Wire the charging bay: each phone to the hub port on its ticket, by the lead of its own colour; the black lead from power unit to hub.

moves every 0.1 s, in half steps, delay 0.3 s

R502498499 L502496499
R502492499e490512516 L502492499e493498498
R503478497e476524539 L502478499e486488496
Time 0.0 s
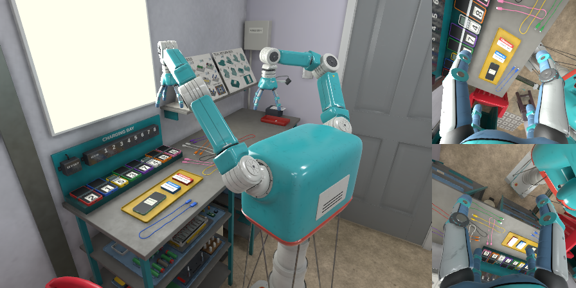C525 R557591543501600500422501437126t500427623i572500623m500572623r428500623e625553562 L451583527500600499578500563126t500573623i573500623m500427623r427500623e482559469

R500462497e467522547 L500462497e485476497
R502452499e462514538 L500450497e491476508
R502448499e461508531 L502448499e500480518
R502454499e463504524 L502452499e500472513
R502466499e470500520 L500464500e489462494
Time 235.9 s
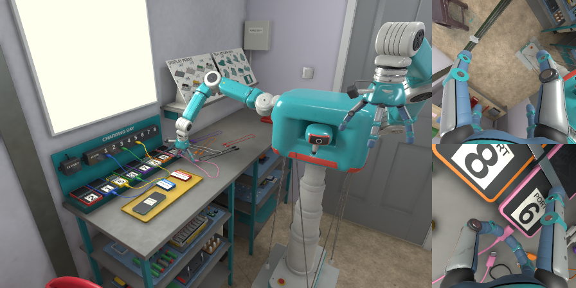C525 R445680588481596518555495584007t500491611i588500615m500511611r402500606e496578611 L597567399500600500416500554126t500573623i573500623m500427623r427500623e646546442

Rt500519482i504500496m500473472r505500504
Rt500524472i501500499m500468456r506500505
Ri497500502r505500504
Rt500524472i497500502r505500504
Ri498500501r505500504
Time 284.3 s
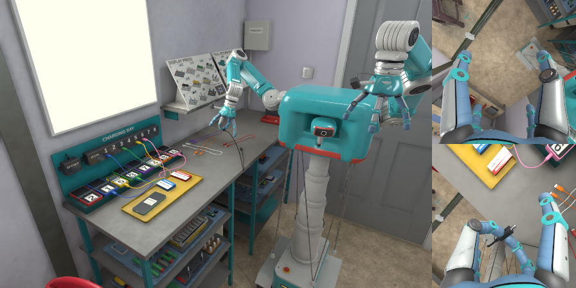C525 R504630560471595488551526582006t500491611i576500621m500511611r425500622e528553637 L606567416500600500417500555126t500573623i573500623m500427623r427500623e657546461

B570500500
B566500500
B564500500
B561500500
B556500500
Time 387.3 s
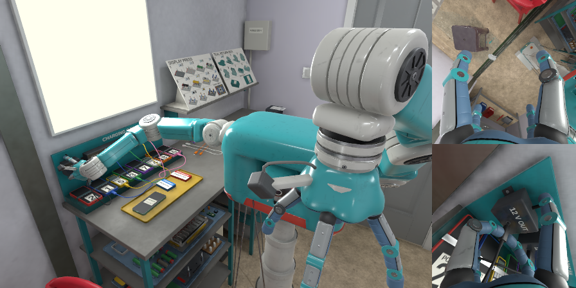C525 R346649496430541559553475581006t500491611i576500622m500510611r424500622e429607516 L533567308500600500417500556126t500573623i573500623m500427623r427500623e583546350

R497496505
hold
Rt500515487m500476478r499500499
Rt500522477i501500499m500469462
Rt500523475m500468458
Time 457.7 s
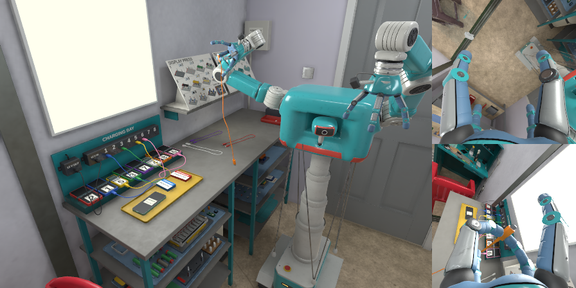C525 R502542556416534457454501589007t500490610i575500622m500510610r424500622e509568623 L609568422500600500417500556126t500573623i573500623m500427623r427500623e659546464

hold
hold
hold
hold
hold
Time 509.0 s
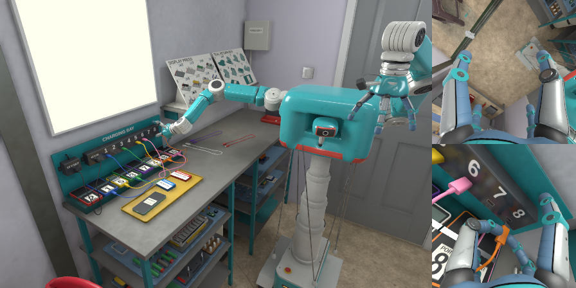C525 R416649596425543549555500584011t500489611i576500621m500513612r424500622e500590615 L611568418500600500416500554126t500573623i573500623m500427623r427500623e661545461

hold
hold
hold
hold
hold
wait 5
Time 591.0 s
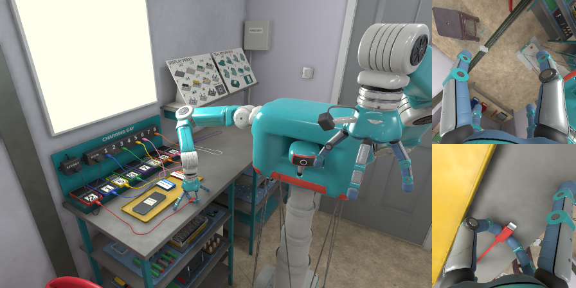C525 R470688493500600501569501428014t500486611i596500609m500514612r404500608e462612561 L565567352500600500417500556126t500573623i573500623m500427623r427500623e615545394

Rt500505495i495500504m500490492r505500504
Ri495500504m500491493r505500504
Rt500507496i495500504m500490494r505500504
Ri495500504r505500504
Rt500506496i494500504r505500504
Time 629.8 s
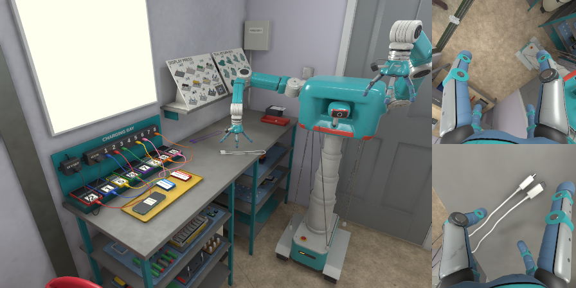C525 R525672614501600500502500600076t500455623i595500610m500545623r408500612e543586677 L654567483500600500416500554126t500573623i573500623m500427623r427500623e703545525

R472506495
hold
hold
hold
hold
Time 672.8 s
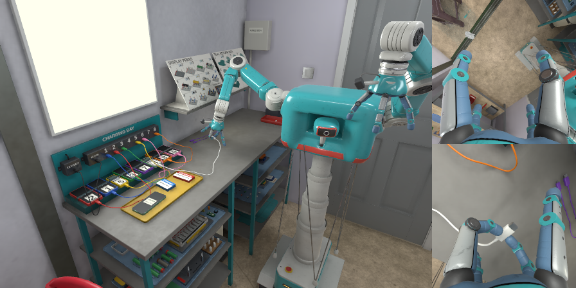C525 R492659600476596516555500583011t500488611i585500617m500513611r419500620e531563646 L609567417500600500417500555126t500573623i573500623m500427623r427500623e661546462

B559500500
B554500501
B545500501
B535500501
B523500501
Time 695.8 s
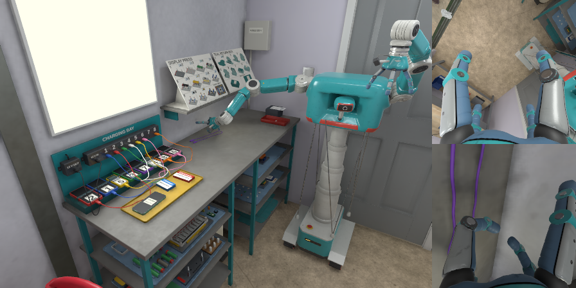C525 R480673686439551561504425567022t500483611i596500608m500518611r404500609e560606693 L671567511500600500417500556126t500573623i573500623m500427623r427500623e721546553

R500504500
hold
hold
hold
R501498502
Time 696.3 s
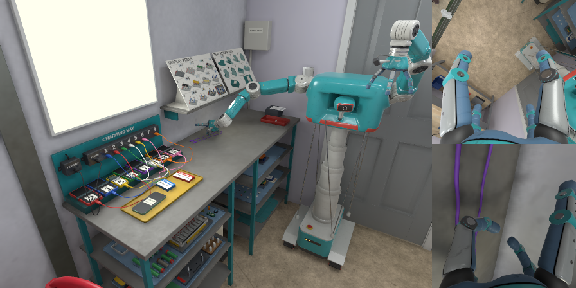C525 R479677686439551561504426567022t500483611i596500608m500518611r404500609e560610691 L671568511500600500417500556126t500573623i573500623m500427623r427500623e721546553

hold
R503498500
R503498500
hold
hold
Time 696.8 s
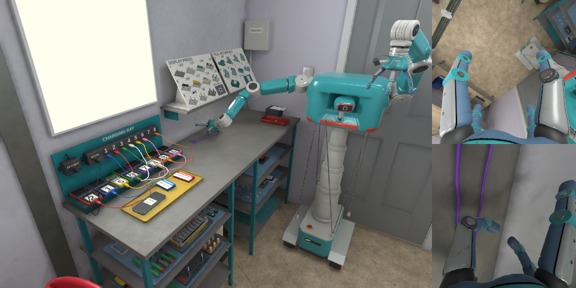C525 R480677687439551561504426567022t500483611i596500608m500518611r404500609e560610691 L671568511500600500417500556126t500573623i573500623m500427623r427500623e721546553

R501498502
hold
R501500502
hold
hold
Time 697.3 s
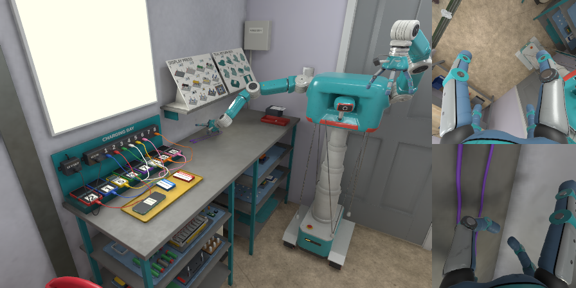C525 R480677686439551561504426567022t500483611i596500608m500518611r404500609e560610691 L671567511500600500417500556126t500573623i573500623m500427623r427500623e721546553

R501498502
hold
hold
hold
R501500502
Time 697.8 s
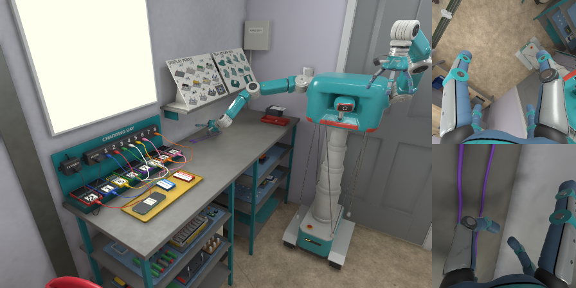C525 R480678686439551561504426567022t500483611i596500608m500518611r404500609e560610691 L671567511500600500417500556126t500573623i573500623m500427623r427500623e721546553

hold
R500502500
hold
hold
hold
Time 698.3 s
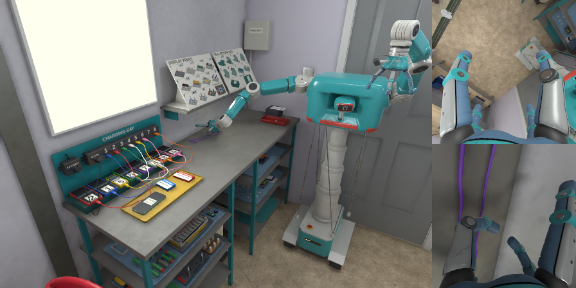C525 R480678686439551561504426567022t500483611i596500608m500518611r404500609e560610691 L671567511500600500417500556126t500573623i573500623m500427623r427500623e721546553

R513500497496500501500
R525500492494500500500
R537500484492502499500
R547500478490504501500r498500498
R557500475489504499500
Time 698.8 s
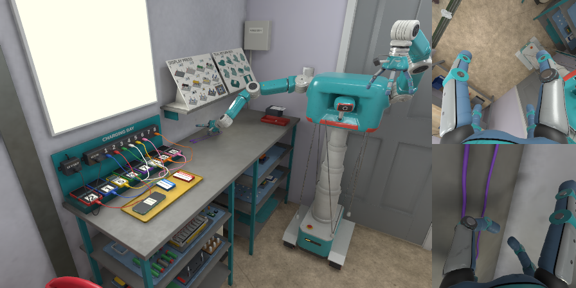C525 R481678686439552560503426567022t500483611i596500608m500518611r405500610e560610691 L671568511500600500417500556126t500573623i573500623m500427623r427500623e721546553

R563502472487504498500r496500497
R563502472486504499500
R562502471483506499500r495500495
R559502468482510497500r496500496
R558502463480510496500
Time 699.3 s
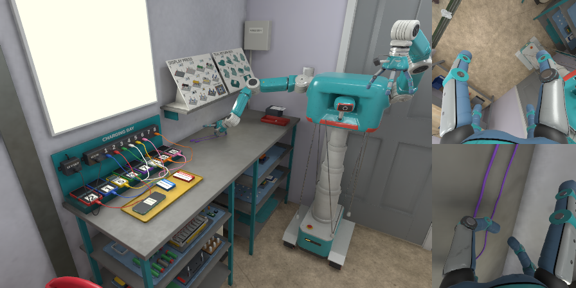C525 R495678680442558557503432573022t500483611i596500608m500518611r406500610e560604696 L671567511500600500417500556126t500573623i573500623m500427623r427500623e721546553

R555504460478512495500
R554504459476514494500r495500495
R556506457476514494500
R554506456475514495500r495500495
R552504456475514495500r495500495
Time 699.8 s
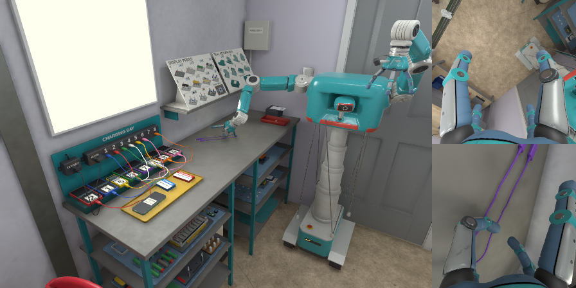C525 R510678670450570551506444583022t500483611i596500608m500518611r405500610e561601699 L671567511500600500417500556126t500573623i573500623m500427623r427500623e721546553

R549504453476514494500r494500494
R542504451478514495500r496500495
R535504446480514496500r496500495
R533502443482514497500r500500499
R530502440482514497500r501500500
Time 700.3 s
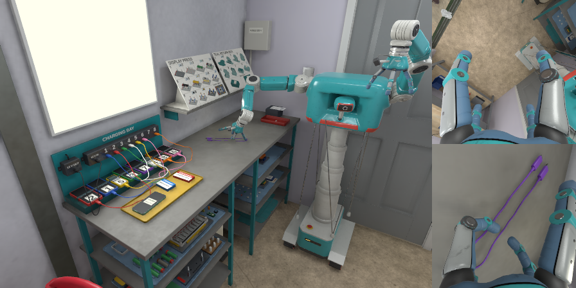C525 R524680658462583540513462592022t500483611i596500608m500518611r401500606e560601698 L671567511500600500417500556126t500573623i573500623m500427623r427500623e721546553

R527504440483514496500r498500498
R527506440482514497500r495500495
R523504441483514499500e498512467
R517502440486514499500e499512462
R505502438487514498500e500516457
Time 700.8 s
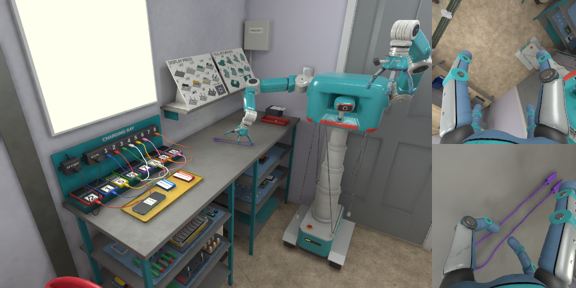C525 R533681642470591530524477594022t500483611i596500608m500518611r404500608e560604692 L671567511500600500417500556126t500573623i573500623m500427623r427500623e721546553

R495502439489512499500
R487502442490510501500
R487502448492508499500r495500496
R489500459493506498500
R492500472494504500500r497500498
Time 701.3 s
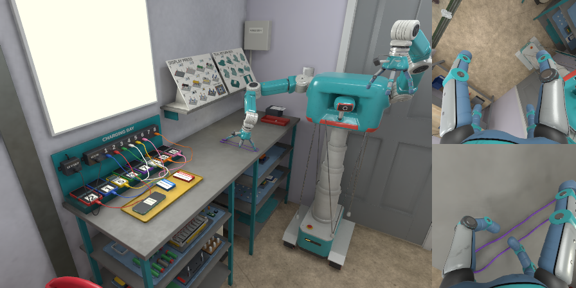C525 R535683624476595521534488593022t500483611i596500608m500518611r404500608e560608682 L671567511500600500417500556126t500573623i573500623m500427623r427500623e721546553

R495498488r504500504
hold
Rr505500505
Rr505500504
R501498502r504500504
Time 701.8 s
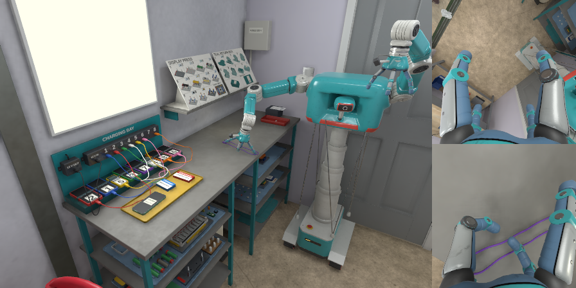C525 R532683616478596518538492592022t500483611i596500608m500518611r400500605e561611674 L671567511500600500417500556126t500573623i573500623m500427623r427500623e721546553

hold
Rr503500503
R499498498500504500500r502500502
R495498491498512501500r503500503
R490498479497520503500r504500503
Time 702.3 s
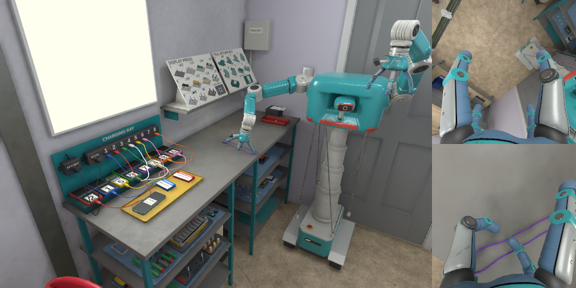C525 R533683616478596518538492592022t500483611i596500608m500518611r404500608e561611674 L671567511500600500417500556126t500573623i573500623m500427623r427500623e721546553

R485498468495530504500
R483500462494536505500r502500502
R482500460494538505500r500500499
R484498466495536507500
R489498475497528505500r501500500
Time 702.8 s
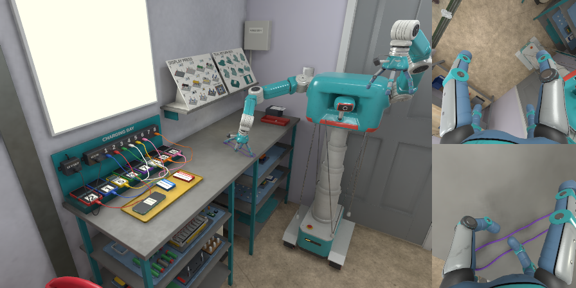C525 R530683610480596519555495584022t500483611i596500608m500518611r406500611e562612668 L671567511500600500417500556126t500573623i573500623m500427623r427500623e721546553

R494498487498518504500r498500499
R496500495r497500497
hold
Rr499500498
hold
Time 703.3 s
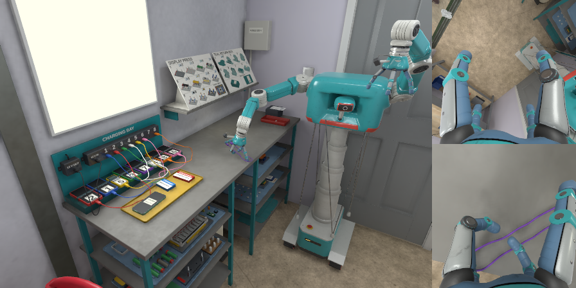C525 R527683603482596520574500567022t500483611i596500608m500518611r406500610e566614657 L671567511500600500417500556126t500573623i573500623m500427623r427500623e721546553

hold
R501488502t500491500m500508500
R501478504t500485502m500517504r497500498
R499466511497502500500t500482507m500524512r499500500
R497458524495504497500t500481511m500521511
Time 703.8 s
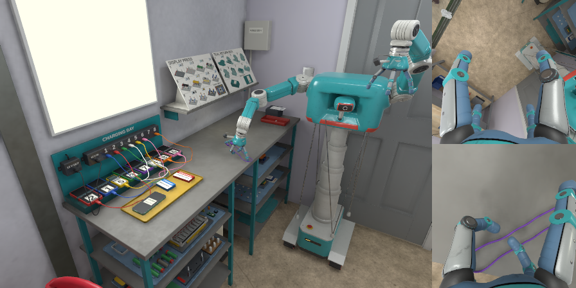C525 R527683603482596520574500567022t500482611i596500608m500518611r405500608e566615657 L671567511500600500417500556126t500573623i573500623m500427623r427500623e721546553

R489456549492510494500
R480460572489516491500
R475474593484520487500
R469490605481522487500
R471502607482522489500t500499500
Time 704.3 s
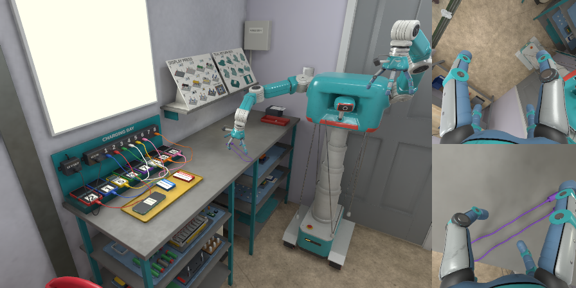C525 R525674611485598516578501563073t500457622i596500608m500544623r404500608e562610665 L671568511500600500417500556126t500573623i573500623m500427623r427500623e721546553

R474510596484520490500
R480512572488516492500
R486512549492510494500
R494506526495506497500
hold
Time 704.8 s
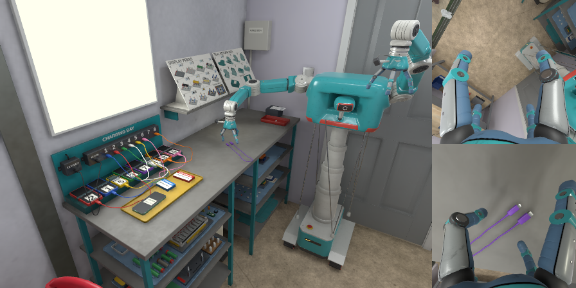C525 R517674637497600502589501546076t500455623i596500608m500545623r404500609e560605692 L671567511500600500417500556126t500573623i573500623m500427623r427500623e721546553

hold
hold
hold
hold
R486508499498510504500
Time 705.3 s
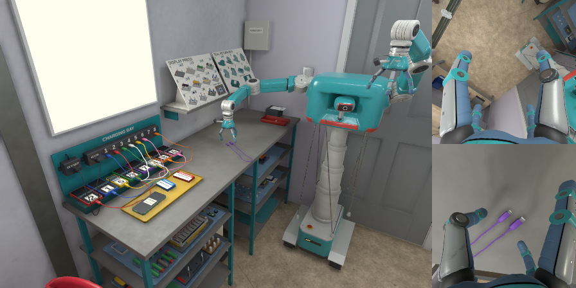C525 R516675641500600499590501543076t500455623i596500608m500545623r404500609e560605697 L671567511500600500417500556126t500573623i573500623m500427623r427500623e721546553

R472520495498518510500
R468528493498522510500
R472530492498520510500
R485526497498512507500
R498520501
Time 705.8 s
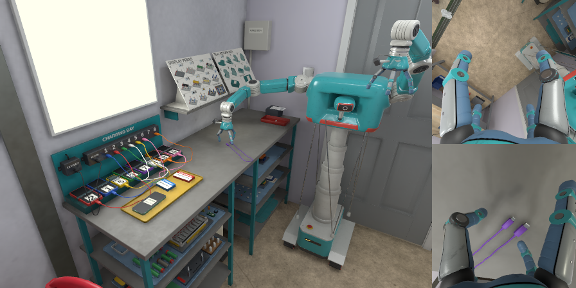C525 R512679640495600498594505535076t500455623i596500608m500545623r404500609e560607695 L671567511500600500417500556126t500573623i573500623m500427623r427500623e721546553

R509510508
R519506510
R522500510
R519498510
R511498506
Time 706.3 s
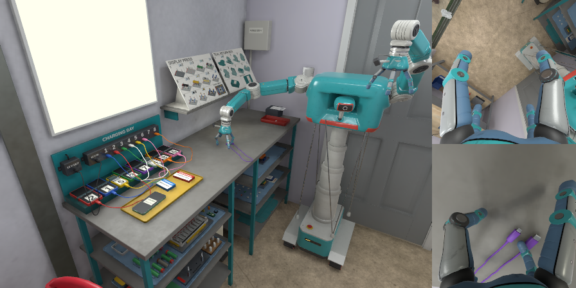C525 R510685640492600498596509527076t500455623i596500608m500544623r404500609e561611693 L671567511500600500417500556126t500573623i573500623m500427623r427500623e721546553

Rm500502501
hold
hold
R502500499502500499500t500507495m500491492
R503502497503500497500t500511491m500488489
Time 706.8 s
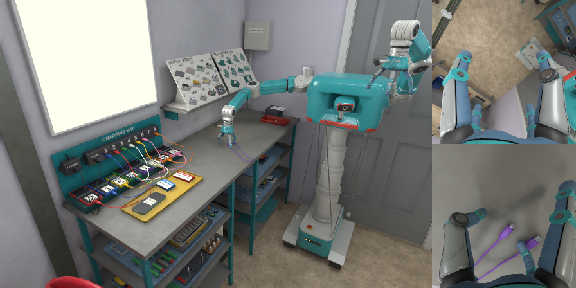C525 R513685642492600498596509527075t500455623i596500608m500544623r404500609e561609697 L671567511500600500417500556126t500573623i573500623m500427623r427500623e721546553

R503502497503500495500t500513489m500488489
R504502499505500493500t500511492m500489494
R506502498505500493500t500507496m500489498
R506500498505500493500m500492499
R503500497t500503500m500494500
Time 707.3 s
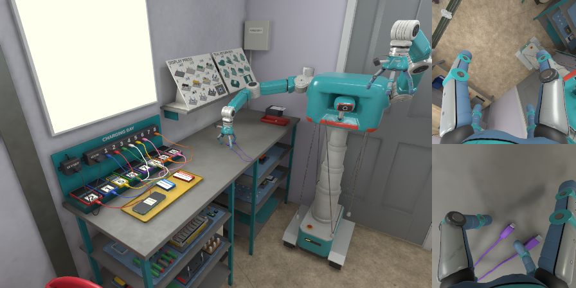C525 R514686641495600500596505528049t500468614i596500608m500531613r404500609e561610695 L671568511500600500417500556126t500573623i573500623m500427623r427500623e721546553

R503502500t500505500m500496500
R503502503t500506500m500497500
R503502503t500504499i499500501m500496498
R503502503t500509495i496500503m500487492r503500503
R503502503t500501499i499500500m500497499r501500500
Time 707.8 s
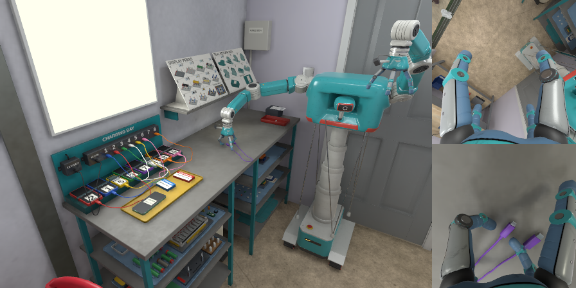C525 R515687640499600503596500528031t500476612i596500608m500521612r404500609e561612691 L671568511500600500417500556126t500573623i573500623m500427623r427500623e721546553

Rt500505497i497500502m500491495r503500502
R503498503t500498503i503500498m500506504r499500499
Ri501500500
R501498502i502500499r497500497
R501500502r497500497
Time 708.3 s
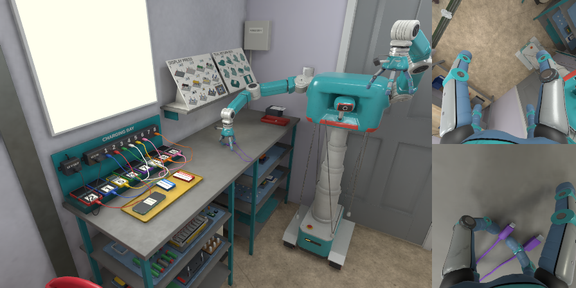C525 R515688641499600503596501528015t500483608i594500610m500512607r408500612e561612692 L671567511500600500417500556126t500573623i573500623m500427623r427500623e721546553

Rr497500497
R503502500m500501500r498500498
R503504500r497500497
R501504502r496500497
Rr496500496
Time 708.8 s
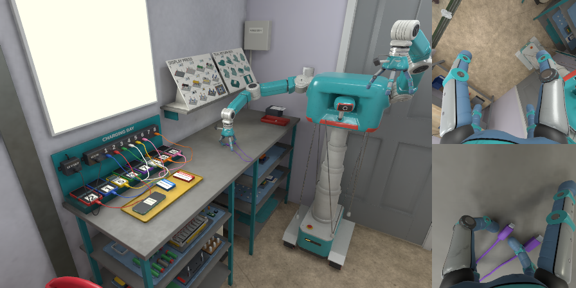C525 R515688641499600503596501528024t500481612i596500609m500518611r407500611e561612692 L671567511500600500417500556126t500573623i573500623m500427623r427500623e721546553

R501502502502500499500
Rr497500497
Rr499500499
Rt500504500m500496500r500500501
R501498502m500495500
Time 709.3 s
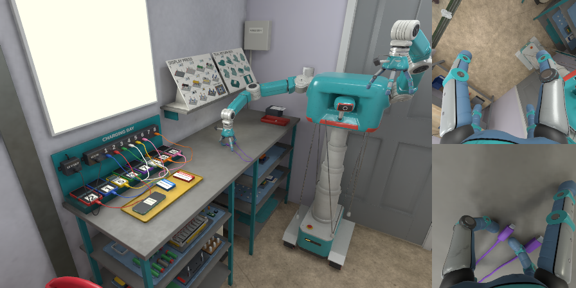C525 R515689641499600503596500528024t500481611i596500609m500519611r404500608e561613692 L671568511500600500417500556126t500573623i573500623m500427623r427500623e721546553

Rt500504500
Rt500504500m500495500
Rt500504500m500495500
Rt500504500m500495500
Rt500504500m500495500
R501498502t500503498i499500501m500494496r501500500
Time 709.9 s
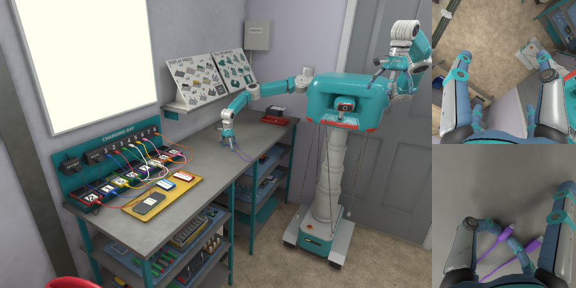C525 R515689641499600503596500528015t500486611i596500609m500514611r404500609e561613691 L671568511500600500417500556126t500573623i573500623m500427623r427500623e721546553

Rt500507494i497500503m500488490r503500502
Rt500511490i494500505m500483484r505500504
Rt500509492i493500505m500486488r506500505
Rt500510492i494500504m500484487r506500505
Rt500511492i495500504m500483487r506500505
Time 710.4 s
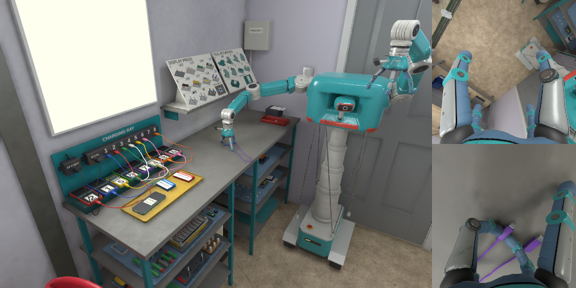C525 R515689641499600503596500528008t500489611i595500610m500510611r406500610e561613691 L671567511500600500417500556126t500573623i573500623m500427623r427500623e721546553

Ri494500504r506500505
hold
hold
Ri494500504m500482486r506500504
hold
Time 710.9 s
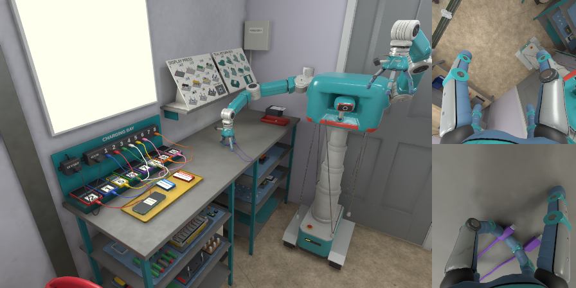C525 R515689641499600502596500528007t500490610i588500615m500510610r408500613e561613692 L671567511500600500417500556126t500573623i573500623m500427623r427500623e721546553

hold
hold
Rt500512491i497500502r504500503
hold
hold
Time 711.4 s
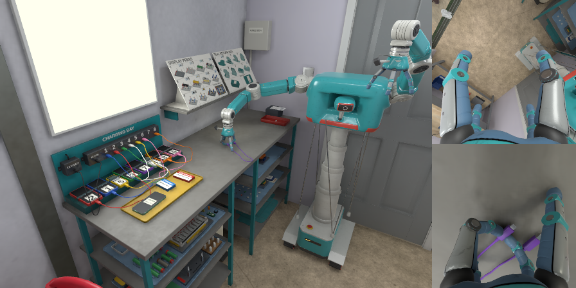C525 R515688641499600502596500528007t500490610i585500617m500510611r411500615e561612692 L672567511500600500417500556126t500573623i573500623m500427623r427500623e721546553

hold
Ri498500501
hold
hold
Ri496500502
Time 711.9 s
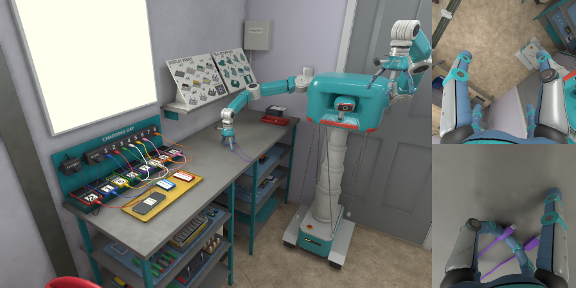C525 R515688641499600502596500528007t500490611i585500617m500510611r411500615e561612692 L672567511500600500417500556126t500573623i573500623m500427623r427500623e721546553

hold
Ri494500503
hold
hold
hold
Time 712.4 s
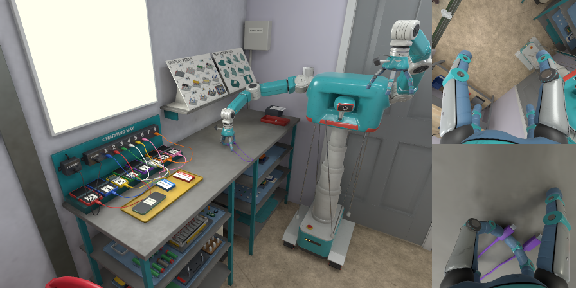C525 R515688641499600502596500528007t500490611i585500617m500510611r411500615e561612692 L672567511500600500417500556126t500573623i573500623m500427623r427500623e721546553

Ri494500503
hold
hold
hold
hold
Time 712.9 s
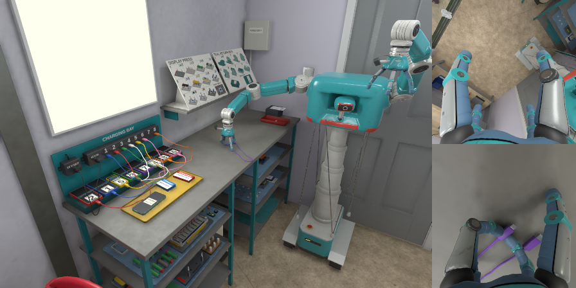C525 R515688641499600502596500528007t500490611i584500617m500510611r411500614e561612692 L672567511500600500417500556126t500573623i573500623m500427623r427500623e721546553

hold
hold
hold
hold
hold
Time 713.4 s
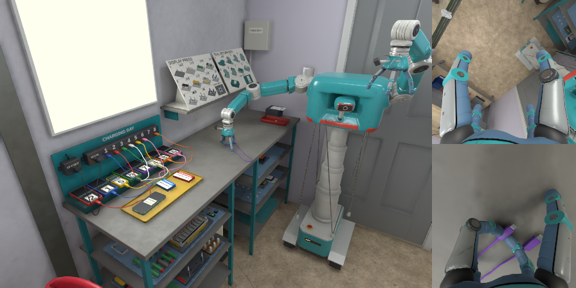C525 R515688641499600502596500528007t500490611i583500618m500510611r411500614e561612692 L672567511500600500417500556126t500573623i573500623m500427623r427500623e721546553

R503494503
R505482506503496500500
R511464509503486500500i495500503
R522446513504476502500
R535430520505462503500i497500502
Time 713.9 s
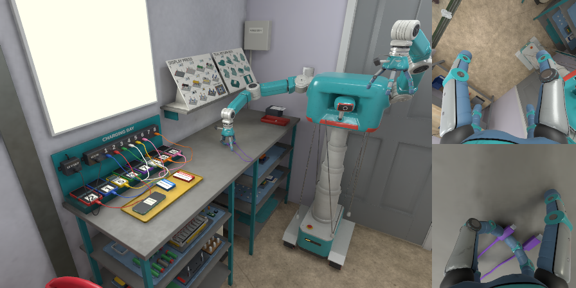C525 R516688641499600502596500528007t500490611i582500619m500510611r412500615e561612692 L671567511500600500417500556126t500573623i573500623m500427623r427500623e721546553

R548426528508452503500
R550426531510446505500
R547432531508448506500
R538446523507458505500
R527462516504470502500
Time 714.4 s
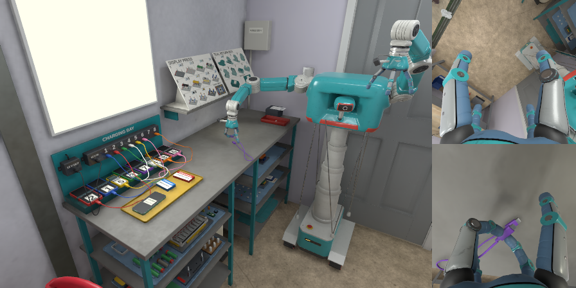C525 R523673645496600507585500553007t500490611i576500622m500510611r416500618e561601702 L671567511500600500417500556126t500573623i573500623m500427623r427500623e721546553

R512480508501486502500
R504492505500496500500
hold
hold
hold
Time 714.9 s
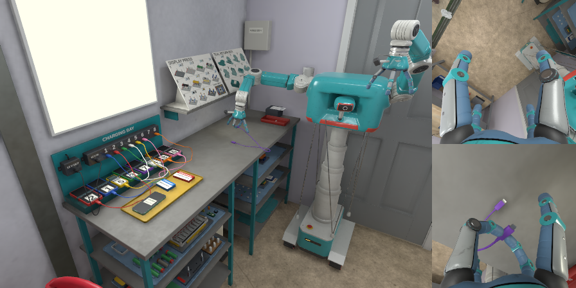C525 R531661651488599509562500578007t500490611i576500622m500510611r416500618e564590711 L671567511500600500417500556126t500573623i573500623m500427623r427500623e721546553

hold
hold
hold
B502500500
B507500500
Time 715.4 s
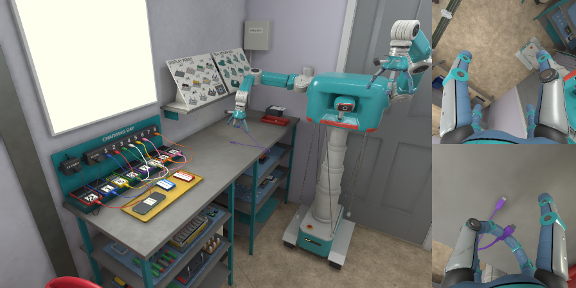C525 R531661651489599509562499579007t500490611i576500622m500510611r416500618e564590711 L671567511500600500417500556126t500573623i573500623m500427623r427500623e721546553

B513500500
B520500500
B528500500
B535500501
B541500502
